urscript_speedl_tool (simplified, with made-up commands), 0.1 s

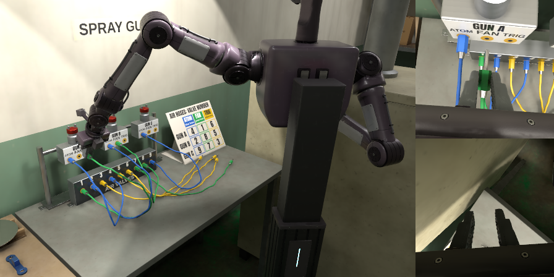R 484 631 1496, -9 89 44, -5 44 -90, 28. L -438 591 1189, -37 87 33, 65 -1 76, 16. Base. Camera 846, 1 40 92, 100 -3 0

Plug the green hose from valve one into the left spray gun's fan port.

right: speedl(in_tool([0.000, 0.000, 0.000, 0.00, 0.00, 0.00]), a=5)
right: rq_move(189)
left: speedl(in_tool([-0.003, -0.001, 0.078, 0.03, 0.01, 0.00]), a=5)
left: rq_move(254)
set_base([0.000, 0.000, 0.00])
